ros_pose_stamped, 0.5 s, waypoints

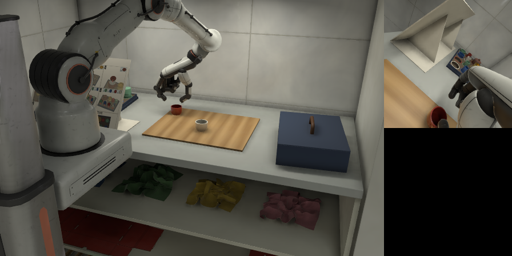R 707 19 65, 0 4 -100, -19 98 4, 34, tips 22 28 162, 22 105 163, 9 62 105, -14 57 93, -31 55 84. Base. Camera -620 -632 580, 84 36 -40, 39 -92 0
pose: {position: {x: 0.7066, y: 0.0189, z: 0.0651}, orientation: {x: -0.093, y: 0.996, z: 0.018, w: 0.000}}
gripper: {position: 0.0339}
thumb: {thumb_x: 0.0216, thumb_y: 0.0282, thumb_z: 0.1616}
index: {index_x: 0.0217, index_y: 0.1048, index_z: 0.1635}
middle: {middle_x: 0.0087, middle_y: 0.0620, middle_z: 0.1051}
ring: {ring_x: -0.0139, ring_y: 0.0567, ring_z: 0.0935}
little: {little_x: -0.0306, little_y: 0.0551, little_z: 0.0843}
base: {forward: 0.0000, left: 0.0000, turn_left: 0.000}

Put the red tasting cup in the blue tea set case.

pose: {position: {x: 0.7089, y: 0.0059, z: 0.0574}, orientation: {x: -0.090, y: 0.996, z: 0.015, w: 0.002}}
gripper: {position: 0.0342}
thumb: {thumb_x: 0.0210, thumb_y: 0.0274, thumb_z: 0.1611}
index: {index_x: 0.0216, index_y: 0.1048, index_z: 0.1635}
middle: {middle_x: 0.0087, middle_y: 0.0622, middle_z: 0.1045}
ring: {ring_x: -0.0139, ring_y: 0.0568, ring_z: 0.0937}
little: {little_x: -0.0303, little_y: 0.0551, little_z: 0.0843}
base: {forward: -0.0002, left: 0.0002, turn_left: 0.000}
